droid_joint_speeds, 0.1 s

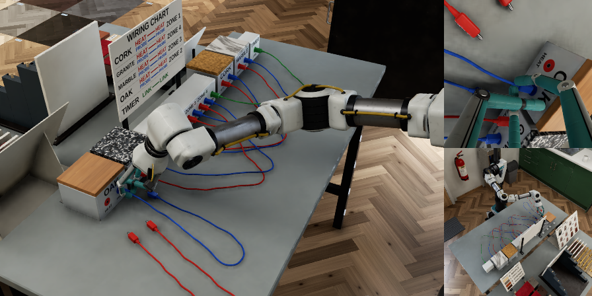R joints 75 18 -75 79 46 -83 64, 797 -54 45, 47 -5 -88, 88 -9 47, 23, tips 0 37 173, 7 -4 198, -7 -4 198. Torso joints 330. Base. Camera 246 740 936, 28 -73 -62, -93 -36 0

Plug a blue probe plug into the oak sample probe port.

[0.00, 0.00, 0.00, -0.01, 0.00, 0.01, -0.01, 0.85, 0.000, 0.000, 0.000, 0.001, 0.031, 0.007, -0.006, 0.036, 0.007, 0.000, 0.000, 0.000, 0.00]
